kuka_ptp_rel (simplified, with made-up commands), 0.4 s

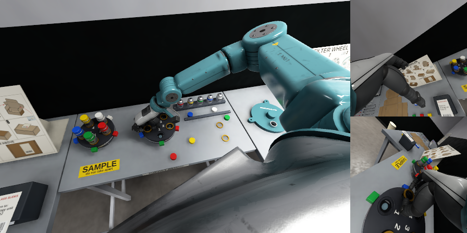R joints 89 41 -116 107 78 -26 -2, 419 -93 83, 0 1 -100, 33 94 1, 18, tips 16 24 107, 17 69 108, 7 45 63. L joints 108 58 -50 97 80 -112 33, 446 351 529, 0 0 -100, -100 0 0, 96, tips 15 12 123, 21 -106 124, 4 -106 125. Torso joints 390. Base. Head -31 54. Camera 105 -38 588, 51 -31 -81, -52 -85 0

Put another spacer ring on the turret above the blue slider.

R: PTP_REL {A1 -0.96, A2 -0.72, A3 -0.22, A4 -1.37, A5 0.11, A6 0.29, A7 -0.63}
R: GRIP(3.5)
